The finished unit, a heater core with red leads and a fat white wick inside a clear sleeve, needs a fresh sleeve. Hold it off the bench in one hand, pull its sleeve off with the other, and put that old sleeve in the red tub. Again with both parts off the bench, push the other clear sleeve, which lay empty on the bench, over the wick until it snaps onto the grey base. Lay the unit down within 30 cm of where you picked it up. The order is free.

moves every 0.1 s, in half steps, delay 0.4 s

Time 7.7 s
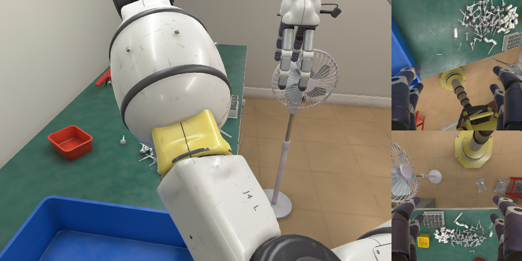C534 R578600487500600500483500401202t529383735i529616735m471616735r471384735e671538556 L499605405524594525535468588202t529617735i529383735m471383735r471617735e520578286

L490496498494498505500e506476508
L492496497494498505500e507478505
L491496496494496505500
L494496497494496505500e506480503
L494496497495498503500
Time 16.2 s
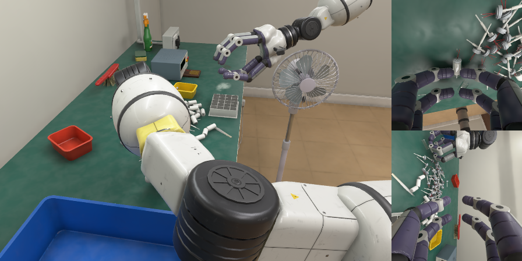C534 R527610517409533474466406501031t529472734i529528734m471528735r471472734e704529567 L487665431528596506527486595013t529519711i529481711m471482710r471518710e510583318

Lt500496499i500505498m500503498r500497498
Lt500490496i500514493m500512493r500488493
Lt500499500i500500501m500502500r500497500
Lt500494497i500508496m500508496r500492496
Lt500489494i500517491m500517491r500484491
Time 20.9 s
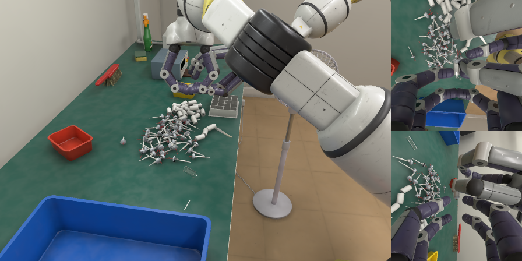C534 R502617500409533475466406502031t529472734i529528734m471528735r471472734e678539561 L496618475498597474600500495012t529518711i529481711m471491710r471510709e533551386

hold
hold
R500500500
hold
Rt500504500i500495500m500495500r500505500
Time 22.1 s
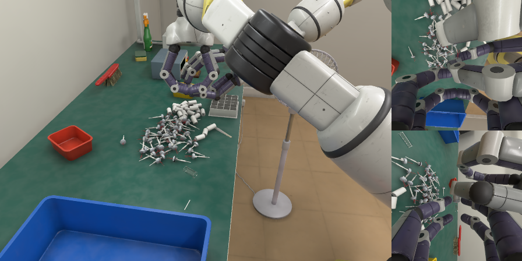C534 R496619498409532475466406503022t529476734i529523734m471523735r471477735e672542559 L495618475498597474600500495012t529518711i529481711m471491710r471510709e533552386

Rm500495500r500505500
Rm500495500r500505500
Ri500501501m500495500r500505500
Rt500504499i500495499m500494498r500505498
Rt500514495i500481493m500481491r500519491
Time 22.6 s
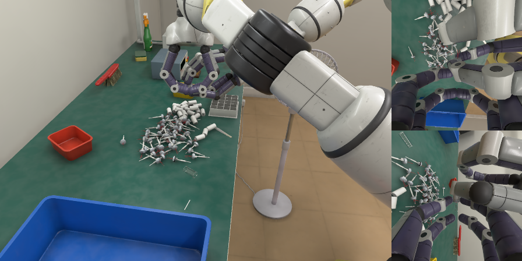C534 R496619498409532475466406503019t529477735i529522734m471516735r471484735e672542559 L495618475498597474600500495012t529518711i529481711m471491710r471510709e533552386

Rt500524490i500468485m500469483r500531483
Rt500525489i500465483m500465481r500535481
Rt500525489i500465483
Rt500524489
hold
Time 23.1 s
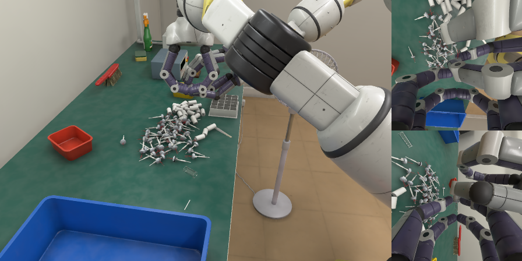C534 R496619498409532475466406503016t529479734i529520734m471510734r471489734e672542559 L495618475498597474600500495012t529518711i529481711m471491710r471510709e533552386

hold
hold
L499500494
L499500489
L498496488
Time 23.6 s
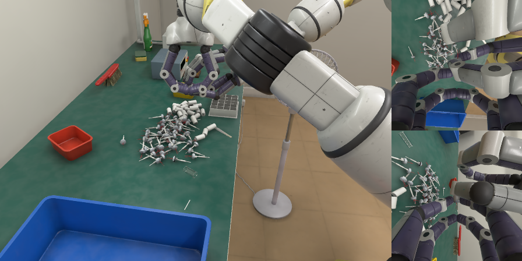C534 R496619498409532475466406503013t529480734i529519734m471509733r471491733e672542559 L495618475498597474600500495012t529519711i529481711m471491710r471510709e533551386

L498492488
L494498492
L490506494
L495512494
L503512492
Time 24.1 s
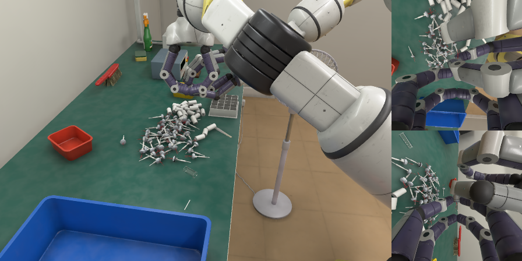C534 R496619497409532475466406503013t530480734i529519734m471509733r471491733e672541559 L495618474498597474600501494012t530519711i529481711m471491710r471510709e532551384

L507502492
L508496494
L502496495
L495500494
hold
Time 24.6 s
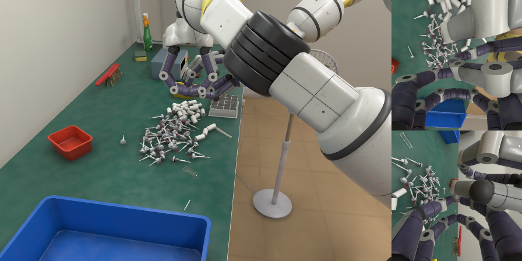C534 R496620497409532475466406503013t530480734i529519734m471509733r471491733e671541559 L495619474498597475600500494012t530519711i529481711m471491710r471510709e532551384

hold
hold
hold
L498496492
L496492488
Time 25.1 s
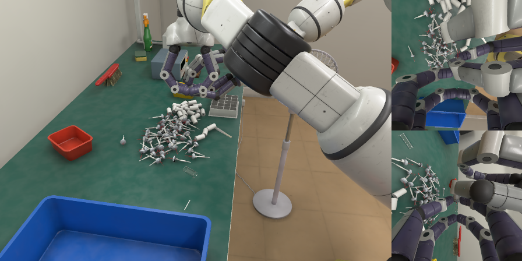C534 R496619497409532475466406503013t530480734i529519734m471509733r471491733e672541559 L496618474498597475600501495012t530519711i529481711m471491710r471510709e532551384

L492496488
L488506490
L494512492
L500512491
L506502490
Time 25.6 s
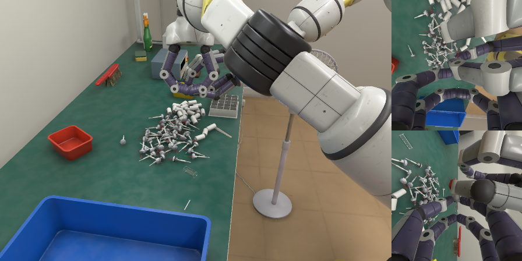C534 R496619496409532475466406503013t530481734i529520734m471509733r471491733e672541559 L495617473498597474600500494012t530519711i529481711m471491710r471510709e532551383

L507496492
L501496493
L495500494
R497500513500502500500
hold
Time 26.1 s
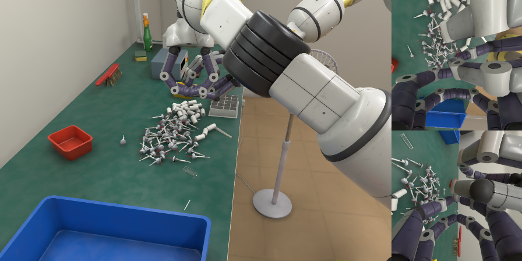C534 R497620496409532475466406503013t530480734i529519734m471509733r471491733e671541559 L496618473498597475600501494012t530519711i529481711m471491710r471510709e531551382

hold
hold
Ri501465483 L495496491
Ri501465483 L494492489497500499500
Ri501465483 L491496491
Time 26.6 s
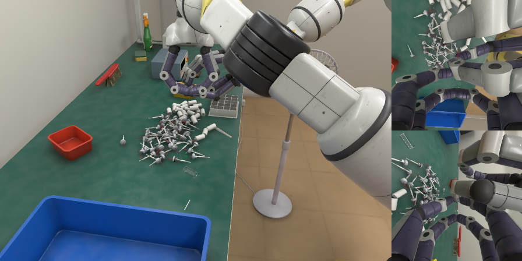C534 R496619496409532475466406503013t530480734i529519734m471509733r471491733e671541558 L495618473498597475600500495012t530519711i529481711m471491710r471510709e532551383

Ri501465483 L489506492498500501500
Ri502465483 L493512490
Ri502465483 L501510488
Ri502465483 L506502490
Ri502465483 L507496492
Ri502465483 L501496493
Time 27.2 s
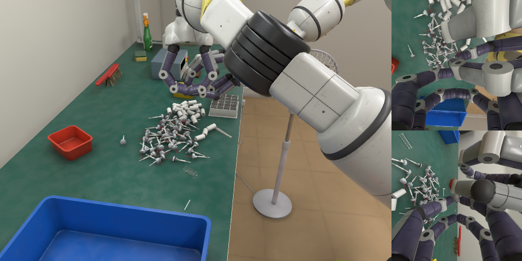C534 R496619497409532475466406503013t530480734i529519734m471509733r471491733e671541558 L495618473498596474600500494012t530519711i529482711m471491710r471510709e532552384

Ri502465483 L494500492
Ri502465483
Ri502465483
Ri502465483
Ri502465483
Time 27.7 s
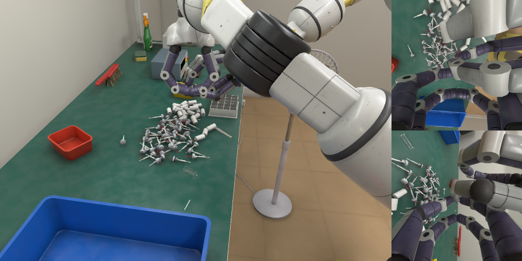C534 R497619496409533475466406503013t530480734i529519734m471509733r471491733e672541558 L496618473498597474600501494012t530519711i529481711m471491710r471510709e532551383

Ri502465483 L495500491
Ri502465483 L495496491
Ri502465483 L495492491500498500500
Ri502465483 L493498490
Ri502465483 L490504489
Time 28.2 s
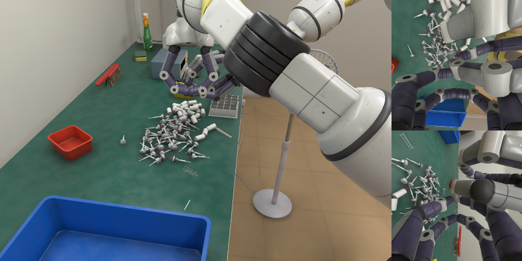C534 R496619496409533475466406503013t530480734i529519734m471509733r471491733e671541558 L495618473498597474600500494012t530519711i529481711m471491710r471510709e532552383

Ri503465483 L493510490e498496492
Rt499524489i503465483 L500510491
Ri503465483 L506502490
Ri503465483 L506498490
Ri503465483 L500498491
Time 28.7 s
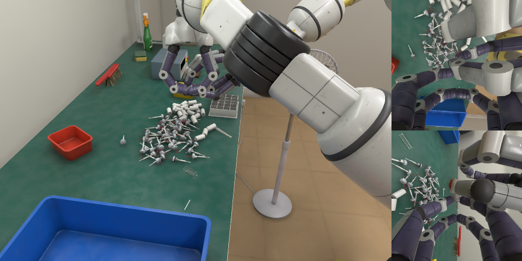C534 R496619496409532475466406503013t530480734i529519734m471509733r471491733e671541558 L495618473498597474600500494012t530519711i529482711m471491710r471510709e532551383

Ri503465483 L494500492
Ri503465483
Ri503465483
Ri503465483
Ri503465483
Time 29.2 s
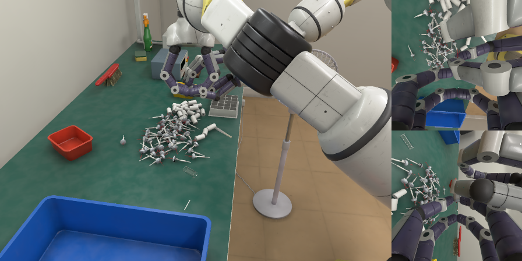C534 R497619496409532475466406503013t530480734i529519734m471509733r471491733e671541558 L496618473498597475600501495012t530519711i529481711m471491710r471510709e532550382

Ri503465483 L495500491
Ri503465483 L497496490
Ri503465483 L495492491
Ri503465483 L491498491
Ri503465483 L489506492t500482488i500524486
Ri503465483 L494512492498498501500
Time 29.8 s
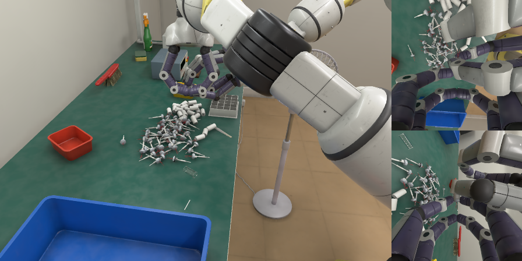C534 R496619496409532475466406503013t530480734i529519734m471509733r471491733e671541558 L495618473498597474600500494012t530519711i529482711m471491710r471510709e532551383

Ri503465483 L502512490
Ri504465483 L506504490498498501500
Ri504465483 L506496490
Ri504465483 L500496491
Ri504465483 L494500492
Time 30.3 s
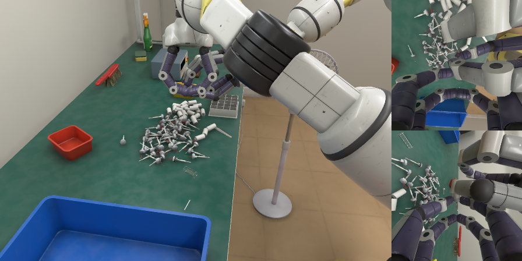C534 R496620496409533475466406503013t530480734i529519734m471509733r471491733e671541558 L495618473498597474600500494012t530519711i529481711m471491710r471510709e532551383

Ri504465483
Ri504465483
Ri504465483
Ri504465483
Ri504465483 L495500491
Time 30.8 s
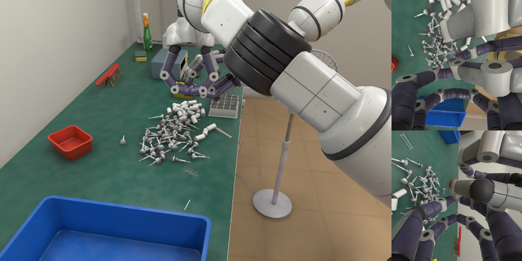C534 R496619496409533475466406503013t530481734i529519734m471509733r471491733e671541558 L495618473498597474600501495012t530519711i529481711m471491710r471510709e532551383

Ri504465483 L495496491
Ri504465483 L495494491
Ri504465483 L492498493
Ri504464483 L489506492
Ri504465483 L493510490
Ri504465483 L499512489
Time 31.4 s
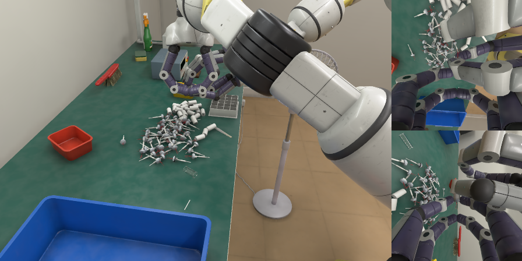C534 R496619496409532475466406503013t530481734i529520734m471509733r471491733e671541558 L495617473498596474600501494012t530519711i529481711m471491710r471510709e532551383

Rt499524489i504465483 L506504490
Ri504465483 L507496492
Ri504465483 L501496493
Ri504465483 L494500492
Ri504465483 L492502493
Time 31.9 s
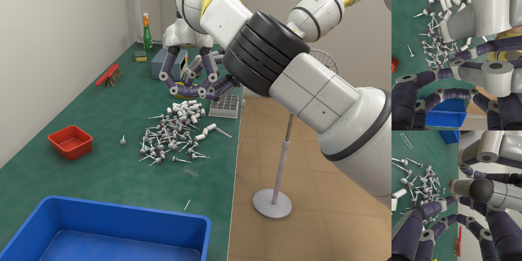C534 R496620496409533475466406503013t530480734i529519734m471509733r471491733e671541558 L495619473498597474600501494012t530519711i529481711m471491710r471510709e531551383

Ri505465483
Ri505465483
Ri505465483
Ri505465483
Ri505465483 L495496491
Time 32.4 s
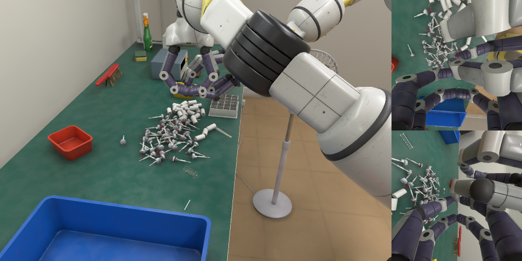C534 R496620496409533475466406503013t530481734i529520734m471509733r471491733e671541558 L495618473498597474600501494012t530519711i529481711m471491710r471510709e532551383

Ri505465483 L495494491
Ri505465483 L491498491
Ri505464483 L489506492
Ri505464483 L494510492500498500500
Ri505465483 L502510490
Ri505465483 L506504490
Ri505465483 L507496492
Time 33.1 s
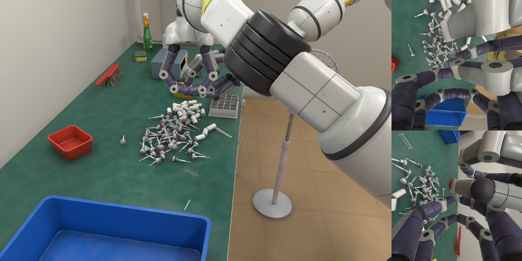C534 R496619496409532475466406503013t530481734i529520734m471509733r471491733e671541558 L495617473498596474600501494012t530519711i529482711m471491710r471510709e532551384

Ri505465483 L501496493
Ri505465483 L494500492
Ri505465483 L492502493
Rt499524489i505465483
Ri505465483
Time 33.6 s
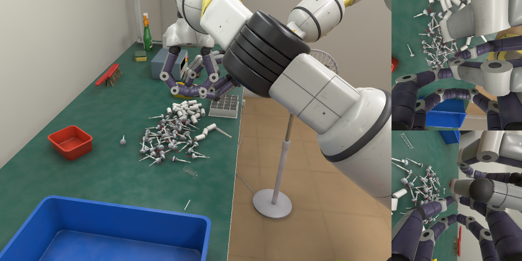C534 R497620496409533475466406503013t530481734i529519734m471509733r471491733e671541558 L496618473498597475600501495012t530518711i529481711m471491710r471510709e531551382

Ri505465483
Ri505465483
Ri505465483 L496496493i501524487
Ri505465483 L496492493i501524487
Ri505464483 L494496492i501524487
Ri505464482 L489504492i501524486
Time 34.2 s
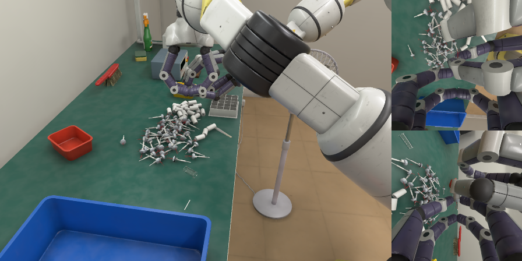C534 R496619496409533475466406503013t530481734i529519734m471509733r471491733e671541558 L495618473498597474600501495012t530519711i529481711m471491710r471510709e531551383

Ri505464482 L494510492i501524486
Ri505464482 L500512491i501524486
Ri505464482 L506504490i501524486
Ri505465482 L507496492i501524487
Ri505465482 L501496493i501524486
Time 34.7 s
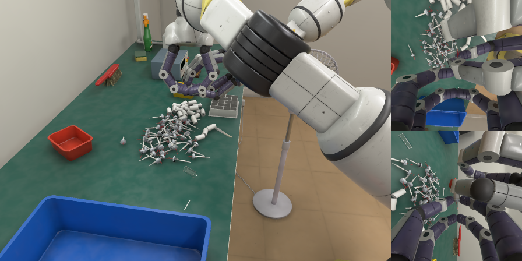C534 R496619497409532475466406503013t530481734i529520734m471509733r471491733e671541558 L495617473498597474600500494012t530519712i529482711m471491710r471510709e532552383

Ri505465482 L495500494i501524486e504496503
Ri505464482 Li501524486
Ri505464482 Li501524486
Ri505464482 Li501524486
Ri505464482 Li501524486
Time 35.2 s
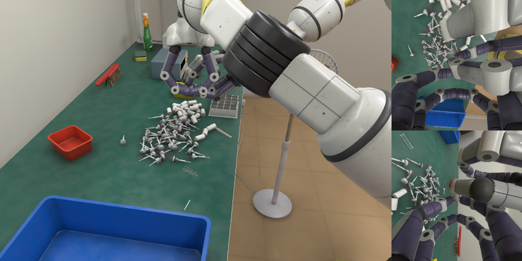C534 R497619497409533475466406503013t530481734i529520734m471509733r471491733e671541558 L496618473498597474600501495012t530518711i529481712m471491710r471510709e532551383

Ri505464482 L496500493i501524486
Ri505464482 L496496493i502524486
Ri505464482 L495494491i502524486
Ri505464482 L492498493i502524486
Rt499523489i505464482 L487506493i502524486
Ri505464482 L494510492i502524486
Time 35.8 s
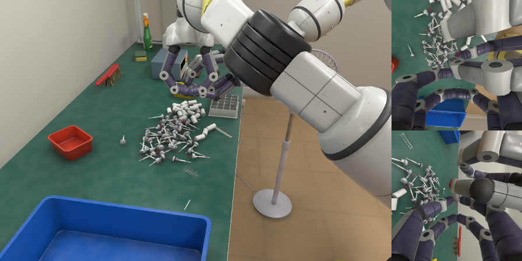C534 R496619497409533475466406503013t530481734i529520734m471509733r471491733e671541558 L495618473498597474600501495012t530518711i529481712m471491710r471510709e532551383

Ri505464482 L500512491i502523486
Ri505465482 L506504490i502524486
Ri505465482 L507496492i502524486
Ri505465482 L501496493i502524486
Ri505465482 L495500494i502524486
